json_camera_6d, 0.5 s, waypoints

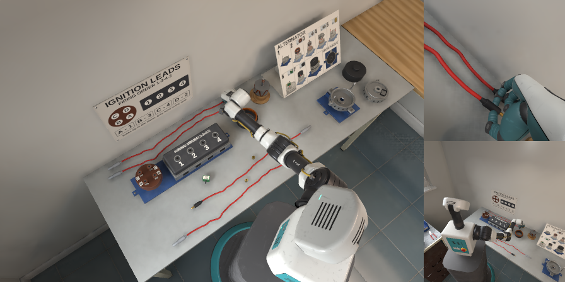R 91 -186 1590, 17 37 91, -58 -71 40, 0, tips 18 34 106, 20 55 108, 6 44 63, -10 41 56, -21 41 51. Base. Camera 1374, -1 -43 -90
{"arm": {"position": [0.091, -0.186, 1.590], "rotation": [-0.800, 0.593, -0.095, -0.576, -0.713, 0.400], "gripper": 0.000, "thumb": [0.018, 0.034, 0.106], "index": [0.020, 0.055, 0.108], "middle": [0.006, 0.044, 0.063], "ring": [-0.010, 0.041, 0.056], "little": [-0.021, 0.041, 0.051]}, "base": [0.000, 0.000, 0.000]}

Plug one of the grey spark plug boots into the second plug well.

{"arm": {"position": [0.047, -0.150, 1.594], "rotation": [-0.799, 0.593, -0.095, -0.576, -0.712, 0.402], "gripper": 0.000, "thumb": [0.018, 0.039, 0.103], "index": [0.021, 0.044, 0.102], "middle": [0.006, 0.045, 0.062], "ring": [-0.010, 0.043, 0.056], "little": [-0.021, 0.042, 0.051]}, "base": [0.000, 0.000, 0.000]}
